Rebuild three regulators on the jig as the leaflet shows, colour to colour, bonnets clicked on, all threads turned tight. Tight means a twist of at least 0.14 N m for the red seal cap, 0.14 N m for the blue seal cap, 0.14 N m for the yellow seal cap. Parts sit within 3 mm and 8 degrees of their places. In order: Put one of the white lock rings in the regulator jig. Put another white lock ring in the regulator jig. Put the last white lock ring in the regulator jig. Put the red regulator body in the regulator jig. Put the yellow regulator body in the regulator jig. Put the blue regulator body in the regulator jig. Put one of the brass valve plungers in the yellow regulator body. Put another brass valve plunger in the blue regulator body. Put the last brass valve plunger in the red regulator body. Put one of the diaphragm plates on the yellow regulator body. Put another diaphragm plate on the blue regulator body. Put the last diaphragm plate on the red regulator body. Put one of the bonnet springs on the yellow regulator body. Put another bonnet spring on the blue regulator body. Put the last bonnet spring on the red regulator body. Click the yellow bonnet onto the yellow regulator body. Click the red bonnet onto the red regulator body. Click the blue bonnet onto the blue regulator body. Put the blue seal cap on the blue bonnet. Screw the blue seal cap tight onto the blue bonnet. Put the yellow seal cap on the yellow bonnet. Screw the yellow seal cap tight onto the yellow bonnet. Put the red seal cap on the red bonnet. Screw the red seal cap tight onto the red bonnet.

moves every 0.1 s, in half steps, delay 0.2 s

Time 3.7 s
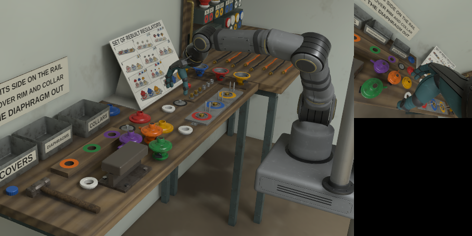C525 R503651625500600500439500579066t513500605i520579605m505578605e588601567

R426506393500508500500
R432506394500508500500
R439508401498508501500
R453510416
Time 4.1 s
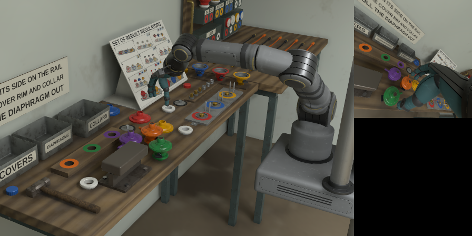C525 R489652606501600501444500583066t513500605i520579605m505578605e580611562

R465512436498504501500
R480508463
hold
hold
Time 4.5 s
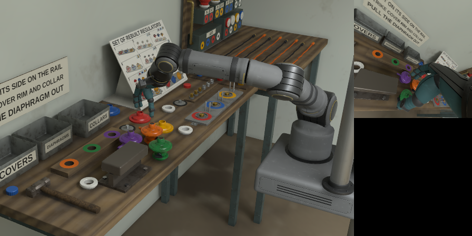C525 R481654591501600500447500585066t513500605i520579605m505578605e574617561

hold
R500498503
hold
R500502503
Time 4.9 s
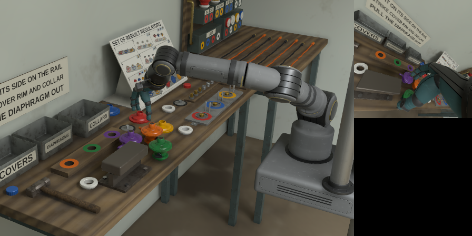C525 R480654590500600500447500585066t513500605i520579605m505578605e574617561

R501512502e500516497
R501528502e500532497
R501546502e500546497
R500558503e500552497
R500556503e500550497
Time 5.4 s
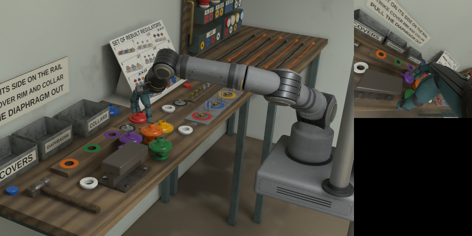C525 R480658590500600500447500585066t513500605i520579605m505578605e574622561

R500548503e500548500
R500546503e500548500
R501548502e500548500
R501548502e500548500
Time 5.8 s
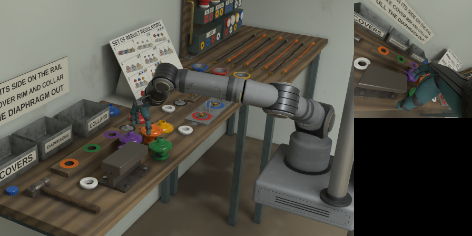C525 R480668590500600500447500585066t513500605i520579605m505578605e574630561

R501546502e500548500
R500544503e500548500
R500544503e500546500
R500542503e501544502
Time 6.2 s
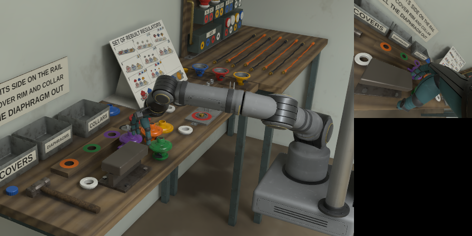C525 R480677590500600500447500585066t513500605i520579605m505578605e574639561

R501532502e501544504
R501518502
hold
R500498503
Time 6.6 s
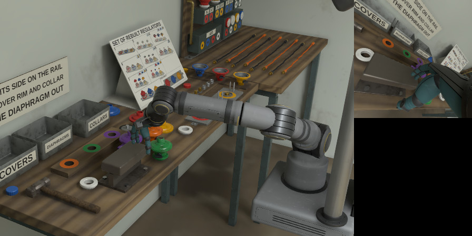C525 R480683590500600500447500585066t513500605i520579605m505578605e574647561

hold
hold
hold
hold
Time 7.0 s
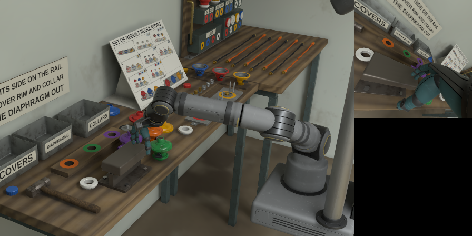C525 R480683590500600500447500585066t513500605i520579605m505578605e574647561

B506506500
B516515500
B529527500
B538536500
B544541500
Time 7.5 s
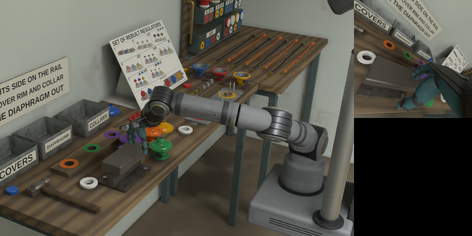C525 R473682588500600500447500585066t513500605i520579605m505578605e566647559

B546543500
R501500502 B543540500
B537534500
B527525500
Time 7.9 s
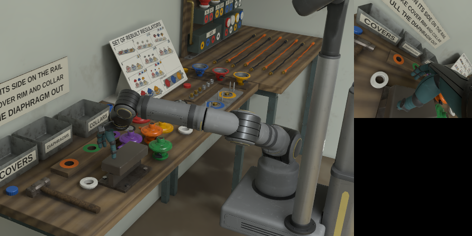C525 R449683581500600500447500585066t513500605i520579605m505578605e543647553

B515514500
hold
hold
hold
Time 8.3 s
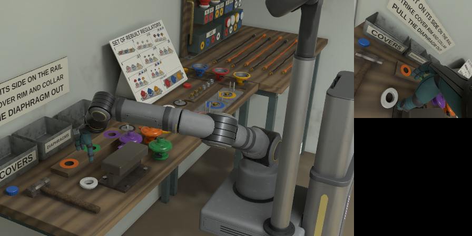C525 R440683578501600500447500585066t513500605i520579605m505578605e534646550

hold
hold
hold
R503500498
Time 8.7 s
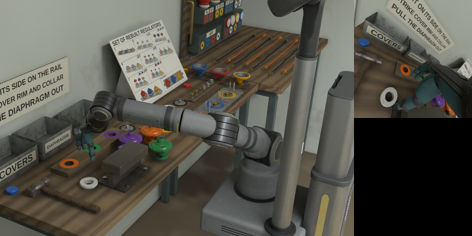C525 R440683579500600500447500585066t513500605i520579605m505578605e534647550

R505506494
R504528492
R504554495
R500568497
R503568500
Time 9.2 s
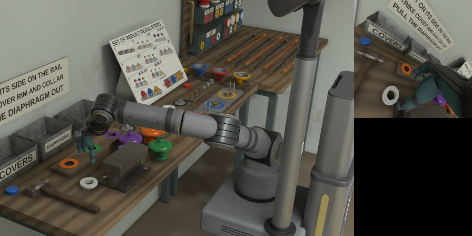C525 R441687577500600500447500585066t513500605i520579605m505578605e535648548

R500552503
R501538502
hold
hold
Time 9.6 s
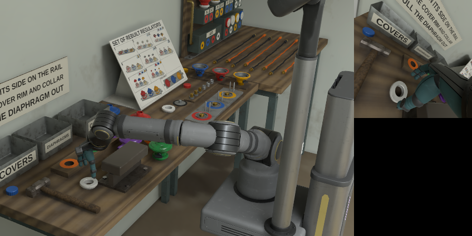C525 R441698577500600500447500585066t513500605i520579605m505578605e535651546

R500500503
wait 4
R502498503
hold
hold
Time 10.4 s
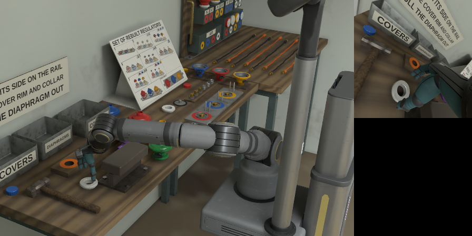C525 R441698577500600500447500585066t513500605i520579605m505578605e535651546

hold
R500520503
R501540504
R501550504
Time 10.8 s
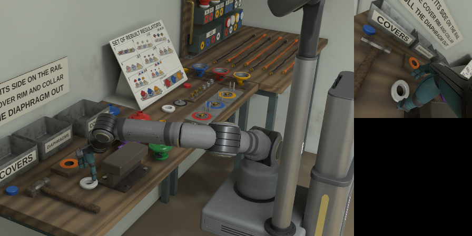C525 R441699577500600500447500585066t513500605i520579605m505578605e535651545

R502542503
R501526502
R501514502
hold
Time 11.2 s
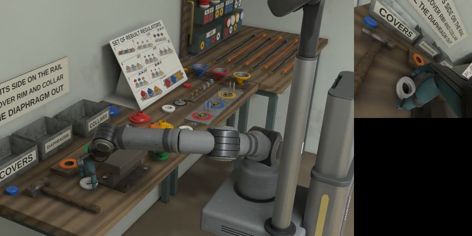C525 R442707577500600500447500585066t513500605i520579605m505578605e535654544

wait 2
Rt500503500i500497500m500497500
Rt500505500i500494500m500495500
hold
Rt500505500i500495500m500495500
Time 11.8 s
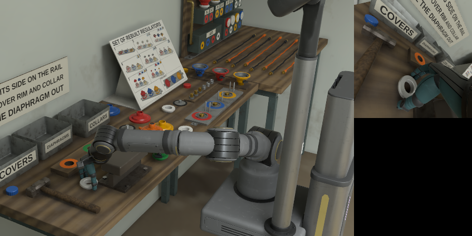C525 R442707577500600500447500585061t513502605i520576605m505576605e535654544

Rt500505500i500495500m500495500
Ri500495500m500495500
Rt500504500i500495500m500495500
Rt500499500i500499500m500495500
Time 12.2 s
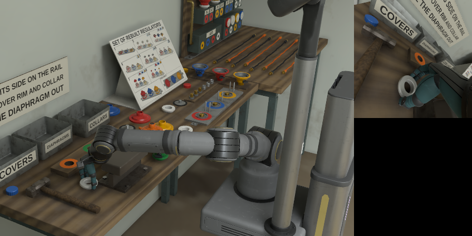C525 R442707577500600500447500585050t513507605i520570605m505570605e535654544

Rt500503500i500499500m500499500
Rt500511500i499496500m500497499
Rt501519498i499492499m500494498
Rt501519498i499491499m500492498
R500496503t501519497i499490499m500491498
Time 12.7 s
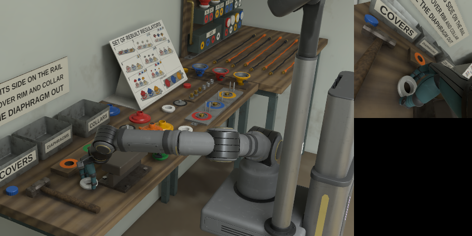C525 R442707577500600500447500585047t513508605i520569605m505568605e535654544

R500484503
R500466503i499489499m500491498
R500442500
R500420500
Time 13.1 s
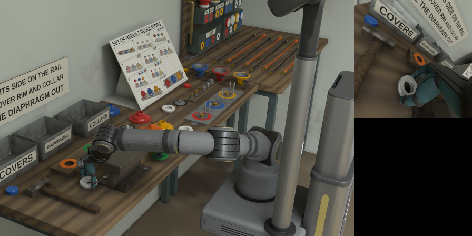C525 R441705578500600500447500585047t513509604i520569605m505568605e535653544

R500398500
R501384504500498500500
R506388505500488500500
R514400509500476500500
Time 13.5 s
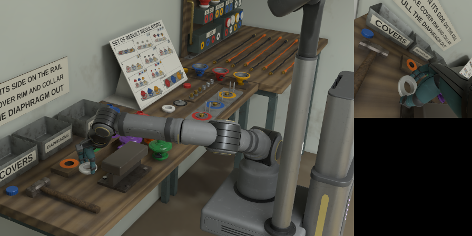C525 R441689577500600500447500585047t512509604i520568605m505568605e535648547

R530432517500466500500
R542458526500460500500
R551486532500458500500
R554498532500456500500
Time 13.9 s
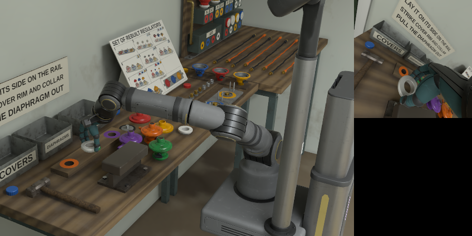C525 R446675580500600500433500574047t512509604i520568605m505568605e542639550

R557504533500456500500
R557506533500456500500
R558510534500458500500
R556516536500460500500
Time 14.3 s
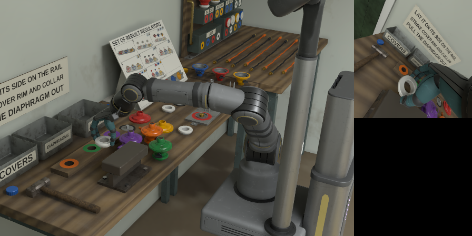C525 R455675585500600500415500553047t512509604i520568605m505568605e556627555

R551526532500466497500
R542532526500474497500
R525526517
R512512509500494500500
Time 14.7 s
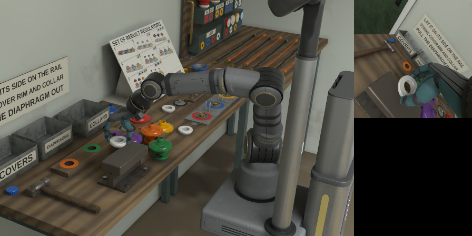C525 R465679590500600500406500533046t512509604i520568605m505568605e565620565

R502502503
hold
hold
hold
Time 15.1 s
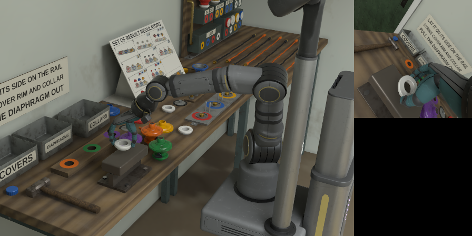C525 R466681591500600500405500531046t512509604i520568605m505568605e566619567

B500496500
B499489500
B498479500
B498471500
Rt503518498i499490499 B498462501
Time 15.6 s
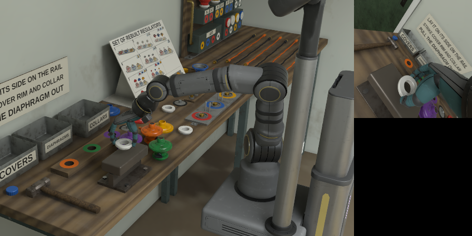C525 R468681594500600500405500531046t512509604i520568605m505568605e568619570

B497455501
B497448501
B496442500
B496436501
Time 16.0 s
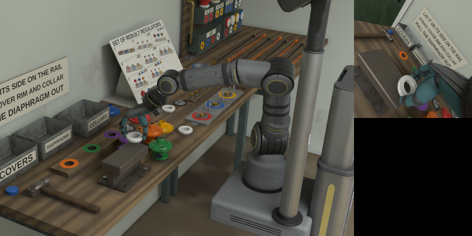C525 R477681609500600500405500531047t514509605i520568605m505568605e577619585

B495431501
Rt500519498 B496428501
B495425501
B495423501
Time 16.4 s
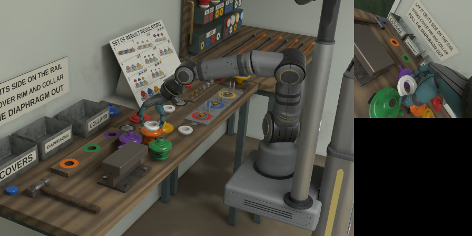C525 R490681632500600500405500531047t514509605i520568605m505568605e591619608

B495422501
B495423501
B495424501
B495427501
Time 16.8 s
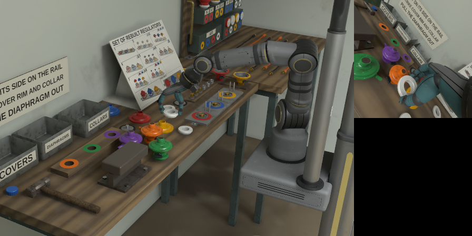C525 R506681658500600500405500530047t513509605i520568605m505568605e606619634

B496430501
B496434501
B496439501
B496445501
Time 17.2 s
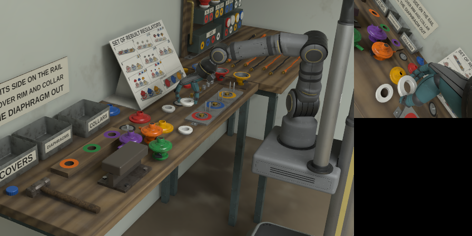C525 R520681682500600500405500530047t513509605i520568605m505568605e620619658

B497452500
B498460500
B498468500
B498476501
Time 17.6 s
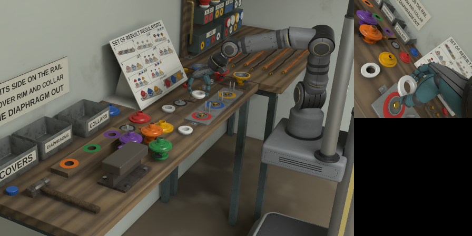C525 R531681701500600500405500530047t513509605i520568605m505568605e630619676

B499484500
hold
hold
hold
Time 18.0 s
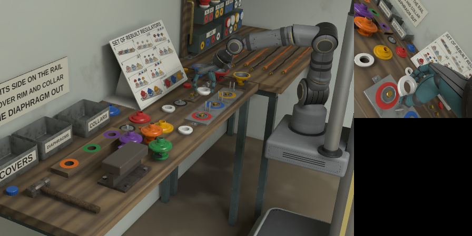C525 R534681706500600500405500530047t513509605i520568605m505568605e634619682

hold
hold
R500490500
R500486500
R499516498
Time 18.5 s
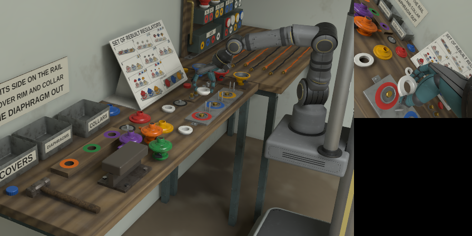C525 R533681705500600500405500530047t513509605i520568605m505568605e634619682

R499560498500502500500
R499590496
R500590497
R500568500
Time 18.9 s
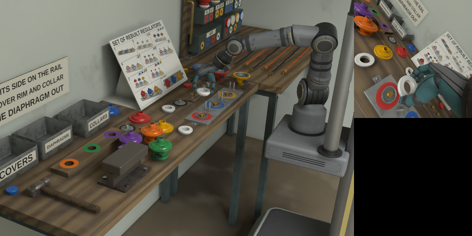C525 R533685705500600500405500530047t513509605i520568605m505568605e632619682

R500546500
R498522501
R500512500
R500504503
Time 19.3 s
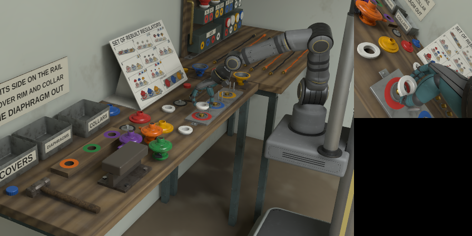C525 R533697704500600500405500531047t513509605i520568605m505568605e629620682

hold
hold
hold
hold
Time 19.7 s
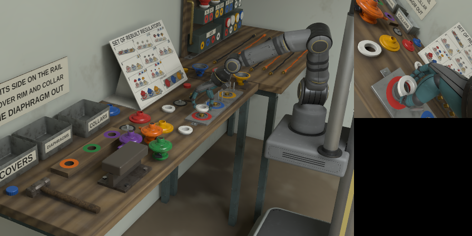C525 R533698704500600500405500531047t513509605i520568605m505568605e629620682

R500510503
R499520506
R499526506
R499524506498502501500
R500520503
R500516503
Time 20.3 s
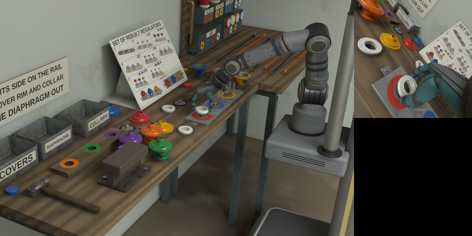C525 R533701705500600500405500531047t513509605i520568605m505568605e627620682

R501512502
R500508503
hold
R498502501
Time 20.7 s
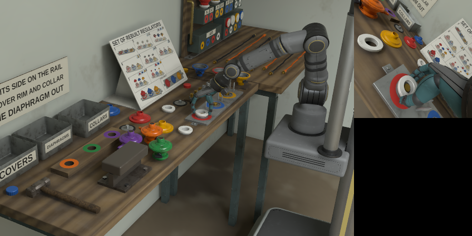C525 R533704705500600500405500531047t513509605i520568605m505568605e626620683

hold
hold
R501498502t500514498i499493499m500494499
Rt500505500i500497500m500498500
Rt500499500i500501500m500501500
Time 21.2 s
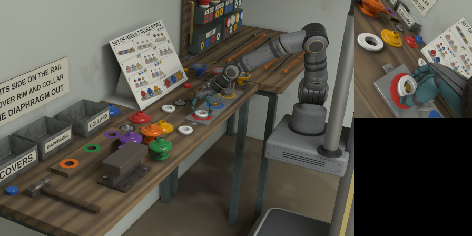C525 R533705705500600500405500531047t513509605i520568605m505568605e625620683

R498496501t500499500m500501500
R498482501t500499500i500502500m500502500
R497468500500498500500t500498500i500503500m500502500
R496450491499488498500t500495500i500506500m500506500
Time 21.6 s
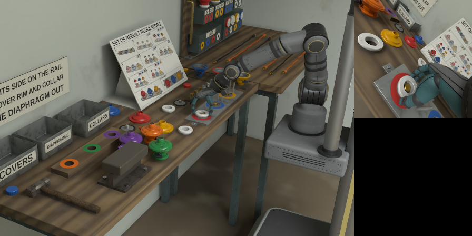C525 R533704705500600500405500531050t512507605i520570605m505569605e626620682

R490440480499478498500t500493500i500508500m500508500
R483446466499468498500t500495500m500507500
R476462456500462500500
R474482450500458500500
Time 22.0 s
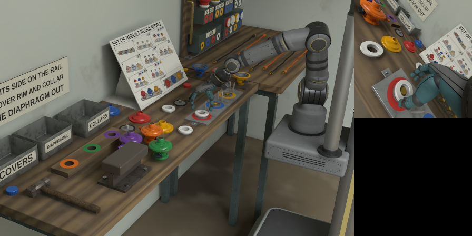C525 R532696702500600499403500523062t512501605i520577605m505576605e629618686

R471492449500458500500
R474498450500458500500
R474502450498458501500
R474504450498458501500
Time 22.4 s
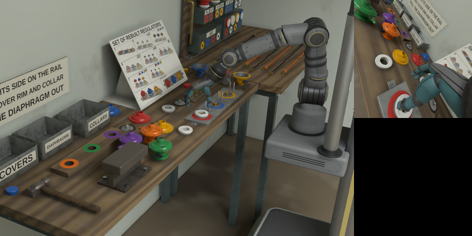C525 R527692693500600500400500499066t512500605i520579605m505578605e625617692

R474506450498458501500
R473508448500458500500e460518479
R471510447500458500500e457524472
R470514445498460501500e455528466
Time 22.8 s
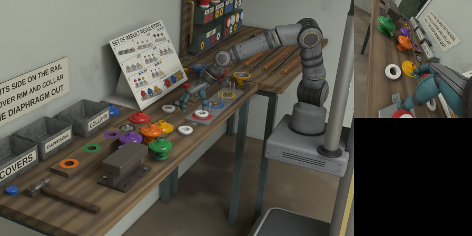C525 R522693684500600500404500473066t512500605i520579605m505578605e619619691

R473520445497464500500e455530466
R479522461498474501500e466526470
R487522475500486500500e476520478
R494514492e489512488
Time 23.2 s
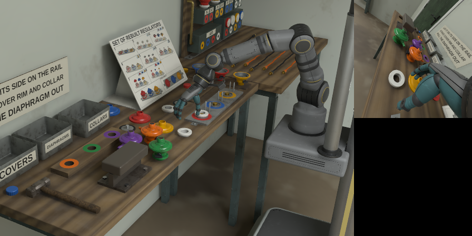C525 R517696674501600500413500451066t512500605i520579605m505578605e612624685

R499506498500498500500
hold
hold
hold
